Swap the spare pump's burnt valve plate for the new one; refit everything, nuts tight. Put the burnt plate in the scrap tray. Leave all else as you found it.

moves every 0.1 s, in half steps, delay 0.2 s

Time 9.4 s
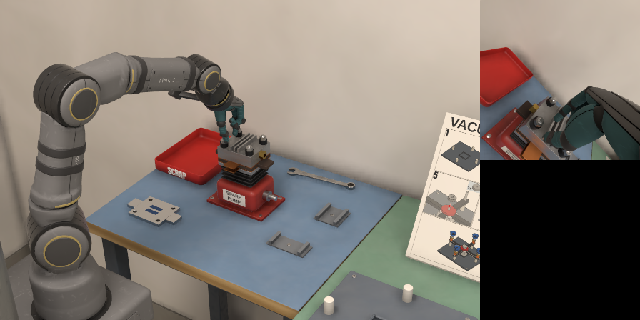C531 R486709624500600500557500582011t512523605i513555606m505537563e423643544

hold
R500502500498500501500
hold
hold
hold
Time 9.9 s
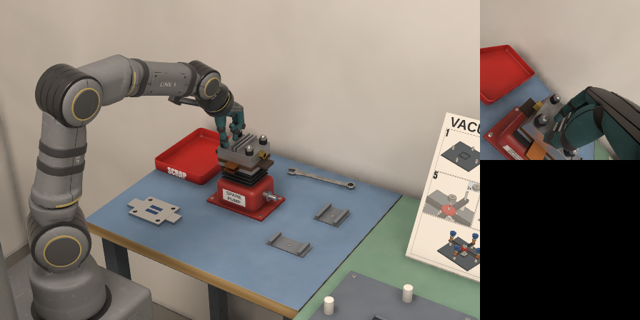C531 R486712624500600500557500582011t512523605i513555606m505537563e423643544

R491500491
R483500481
R476500485
R474500496
R475500509
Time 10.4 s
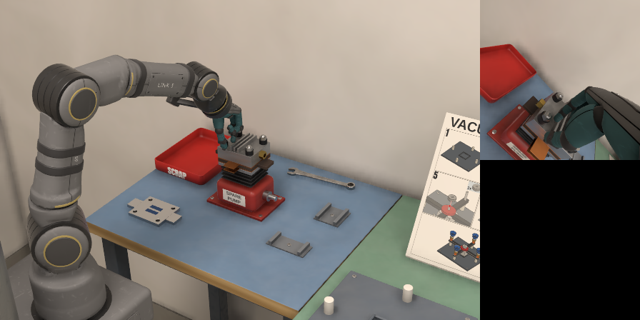C531 R485712622500600500557500582011t512523605i513555606m505537563e422643544

R476500515
R471500519501500502500
R470500527
R489502540i501494499
R516502550i501491498
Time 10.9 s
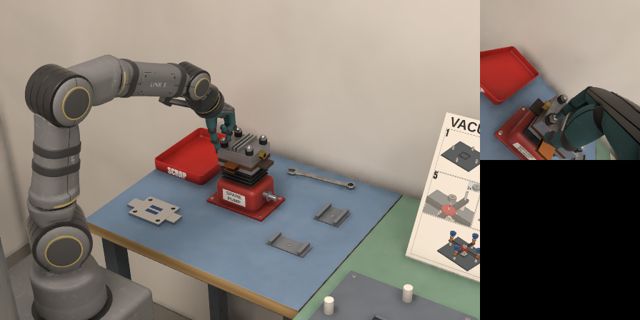C531 R481712623500600500558500582014t512523605i511562606m505537563e419642543

R533500540i501495499
R535500519i500499500
R530498499i500501500
R529498487t499502499
R532500483i500501500
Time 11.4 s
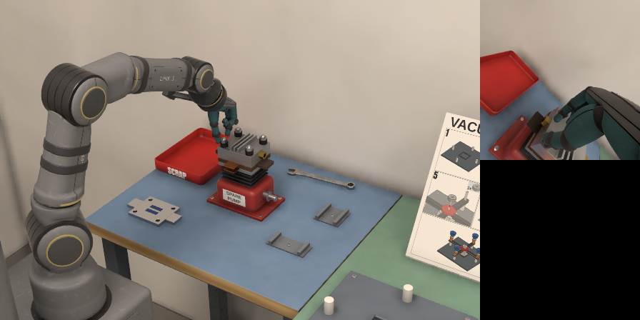C531 R483712630499600500557501582013t514520605i513554605m505537563e425644547

R528500479t495506498
R510500463t493509498
R487500451t493512497
R469500461t497507499
R467500480t501500500
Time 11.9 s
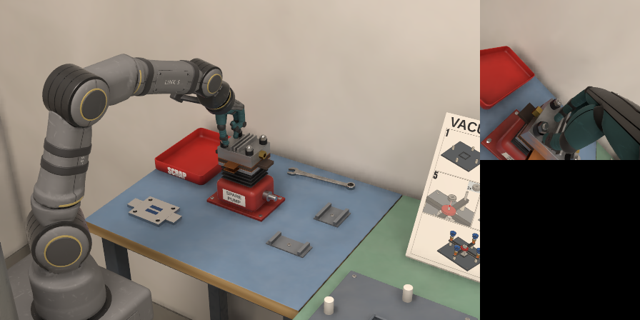C531 R487712626499600500557500582011t512522604i513555605m505537563e426644546

R472500502
R475500513t502497501
R472500517
R474500520i501494499
R494502536i501491499
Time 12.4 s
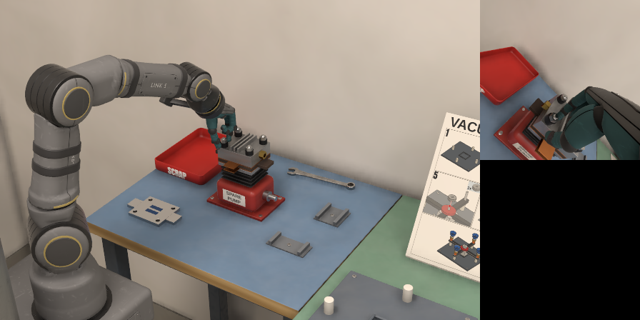C531 R481712623500600500558500582013t512524604i512561606m505537563e420642543

R518502549i501490499
R534500542i501493499
R536500521i500499500
R530500498i500502500
R529498487
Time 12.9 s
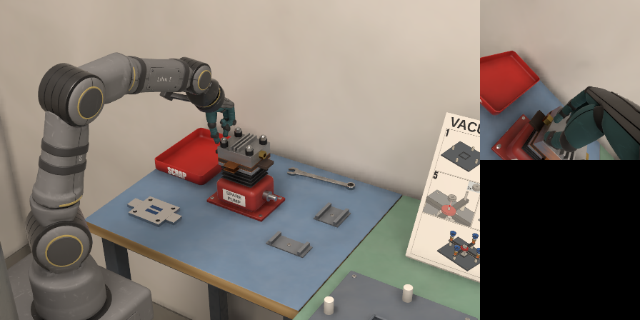C531 R482712630499600500557501582010t513522605i513553605m505537563e424644546

R531500482t496502499i500502500
R529500476t493503499
R512500459
R491500447
R473500460t491509498
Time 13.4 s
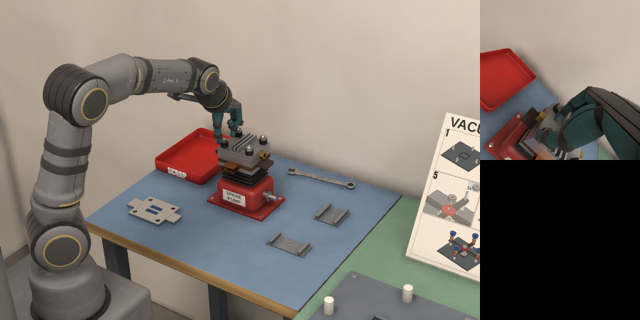C531 R486712628499600500557501582017t520516605i513555605m505537563e427644546

R468498482t499502500
R472500502t501500500
R475500513t503498501
R472500517
R472500521
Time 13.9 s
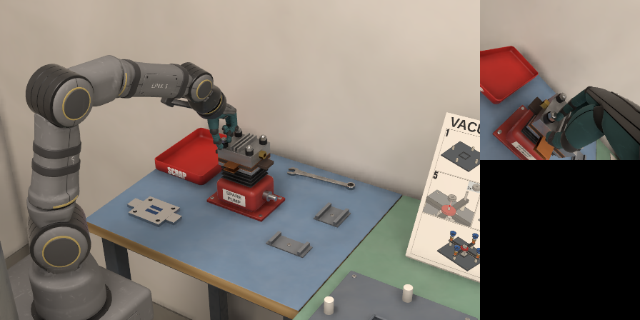C531 R482712622500600500558500582011t511524604i512558606m505537563e420642543

R492500536i501492499
R520500548i501491499
R536500541e557514518
R536500521i500499500e542510510
R530500498i500502500e523506498
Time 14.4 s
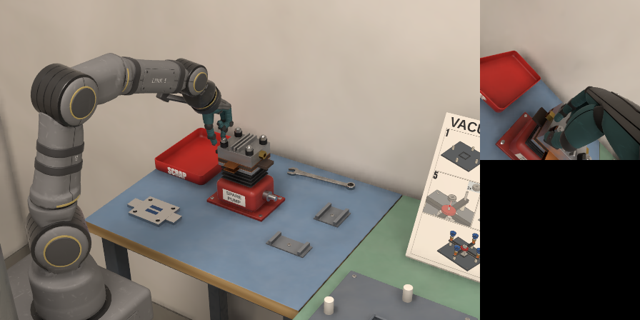C531 R480712628499600500557500582010t512523605i513554605m505537563e422643545

R529498487
R529500482t496504499
R530500478t493505498
R510500463t492509498
R487500451t492512497
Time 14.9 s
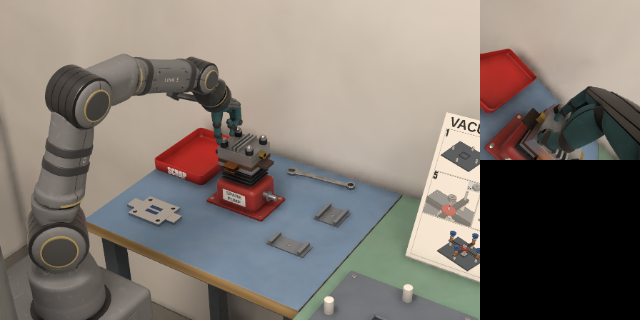C531 R485712628499600500557501582018t518516606i513555605m505537563e427644545

R469500461t498506499
R467498480t501500500
R472500502t503498501
R474500512
R472500517t501498501
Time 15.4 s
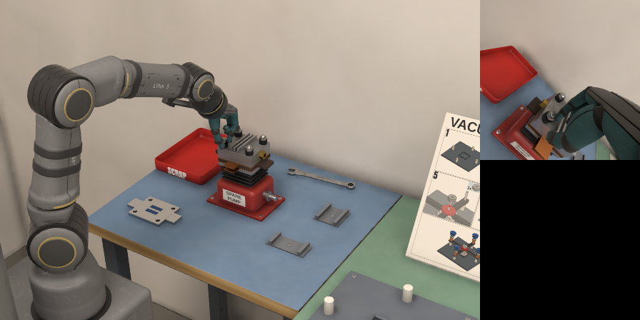C531 R483712622500600500558500582009t511525604i513557605m505537563e421643543

R475500522i501494500
R495500537i502491499
R518500549i501489499
R533500540i501494499
R535500519i499500500
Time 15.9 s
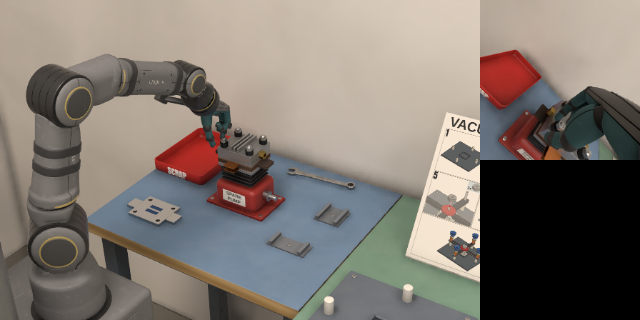C531 R479712626500600500557500582011t512523605i513556606m505537563e420642543

R530500499
R529498487i499503500
R532500483t497505499i500502500
R530500480
R521500473t493510498
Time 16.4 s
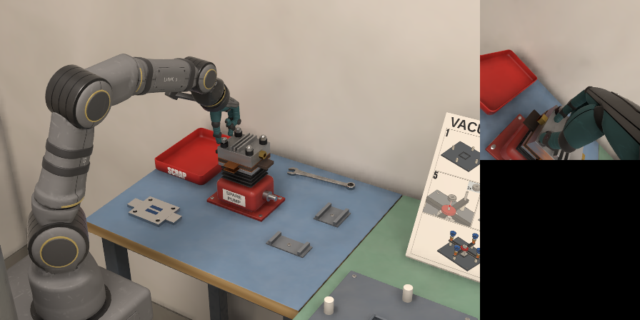C531 R484712629499600500557501582016t518517606i513555605m505537563e428644545

R508500468t493512497
R495500474t498507498
Rt501500500
Rt500497501
Rt501497501
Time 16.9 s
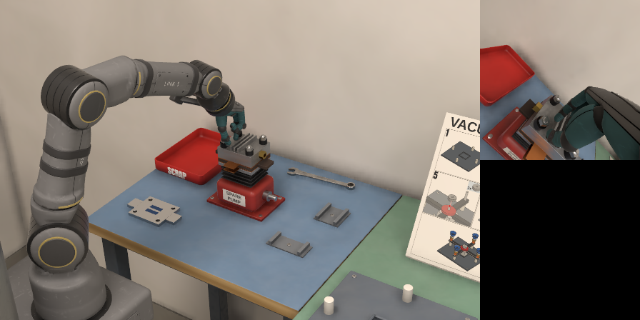C531 R487712624500600500557500582007t512527603i513556605m505537563e426644544

Rt501498501
hold
R495500494
R486500484
R477500482
R474498492
R473498503
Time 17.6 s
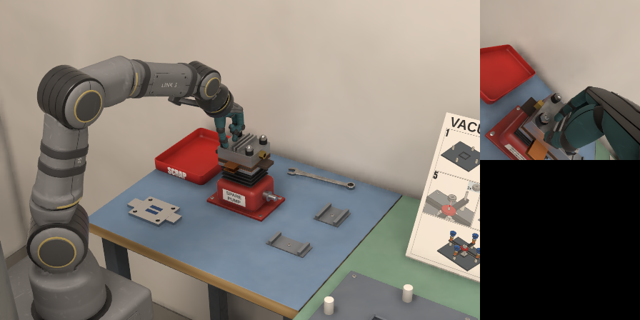C531 R486712623499600500557500582011t513523605i513556605m505537563e424643543

R475500513
R475500518
R470500520i501497500
R481500531
R505500546i502490499
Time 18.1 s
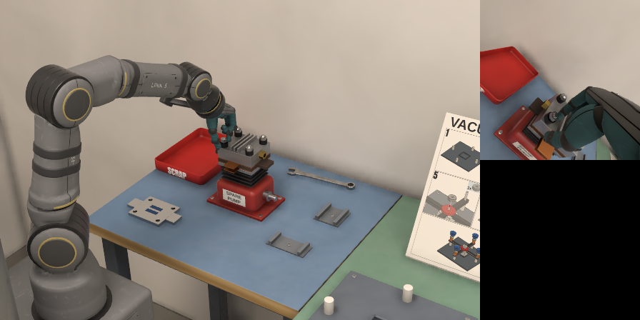C531 R482712623500600500558500582013t513523605i512561606m505537563e420642543

R529500546i501491499
R536500532500500500500i500498499
R534500507i500501500
R529498491i499503500
R529498482t497501499
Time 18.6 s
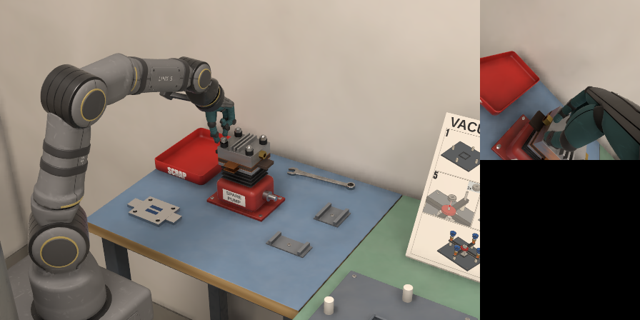C531 R482712630499600500557501582009t513523605i513553605m505537563e426644545

R531500482t494501499
R521500469t491502499
R499498450
R482498451t489509498
R469500470t496504499
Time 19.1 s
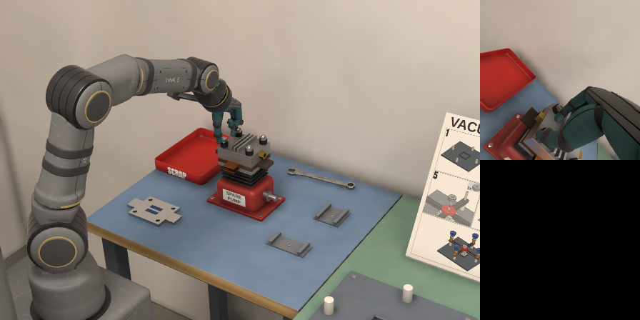C531 R486712628500600500558501582018t520516605i513556605m505537563e428644545

R470500492t500501500
R475500507t502499501
R473500514t503499501
R471500518i501496500
R481500531i501493499
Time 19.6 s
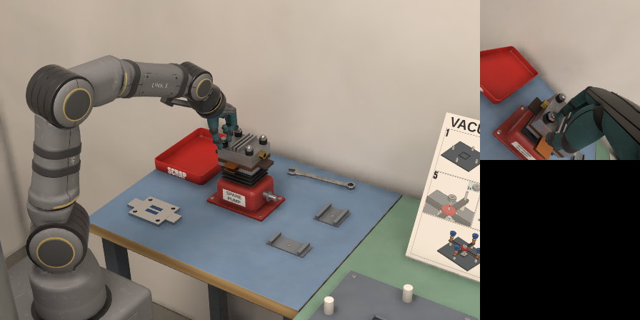C531 R482712622500600500558500582012t511523604i512559606m505537563e420642542

R505500546i502490499
R528500547i501491498
R536500532i500497500
R535500509i500501500
R529500491e520504495
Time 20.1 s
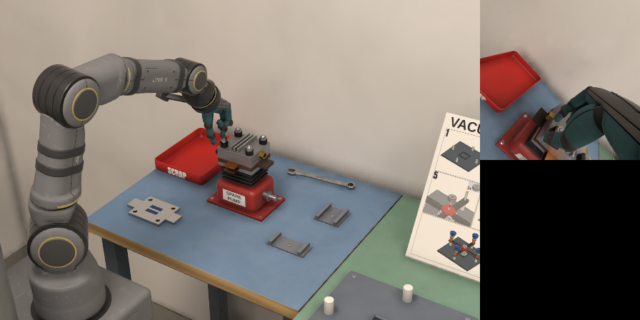C531 R480712628500600500557500582010t513523605i513554605m505537563e424643544

R530500484i500502500e516502491
R531500482t494502499
R521500469t491503499
R499498450t490506499
R480500452t489510498
